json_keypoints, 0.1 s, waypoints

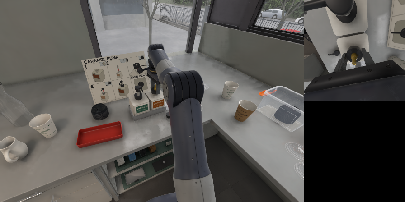R 641 10 147, 0 0 -100, 93 36 0, 46. Base. Head -10 40. Camera 25 139 590, 75 -13 -64, -17 -98 0
{"arm": {"points": [640.6, 10.2, 266.8, 610.0, -1.9, 146.8, 671.7, 21.9, 146.9]}, "base": [0.0, 0.0, 0.000], "head": [-0.174, 0.699]}

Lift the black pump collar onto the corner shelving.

{"arm": {"points": [640.6, 10.2, 275.8, 615.3, -2.6, 155.8, 666.2, 22.3, 155.8]}, "base": [0.8, -0.2, 0.001], "head": [-0.169, 0.697]}
